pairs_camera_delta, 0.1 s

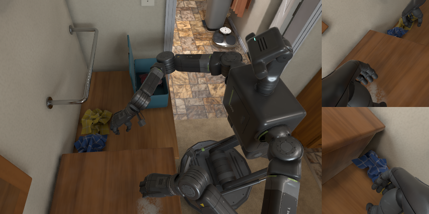R -190 119 1054, -3 60 80, -96 20 -19, 32, tips 15 24 124, 21 70 125, 4 71 125, -13 71 121, -28 73 109. L -12 297 775, -4 60 80, 97 20 -11, 55, tips 15 -12 124, 21 -82 125, 4 -82 125, -12 -82 121, -27 -84 109. Base. Camera 1021, 3 -60 -80

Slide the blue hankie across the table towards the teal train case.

R: position x=-37 y=+6 z=+16 rotation rx=-0.2 ry=-0.9 rz=-0.6 grip=+1 thumb thumb_x=+0 thumb_y=+0 thumb_z=+0 index index_x=+0 index_y=+0 index_z=+0 middle middle_x=+0 middle_y=+0 middle_z=+0 ring ring_x=+0 ring_y=+0 ring_z=+0 little little_x=+0 little_y=+1 little_z=+0 | L: position x=+0 y=+0 z=+0 grip=-1 thumb thumb_x=+0 thumb_y=+0 thumb_z=+0 index index_x=+0 index_y=-1 index_z=+0 ring ring_x=+0 ring_y=+0 ring_z=+0 little little_x=+0 little_y=+0 little_z=+0 | base forward=+0 left=+0 turn_left=+0.0
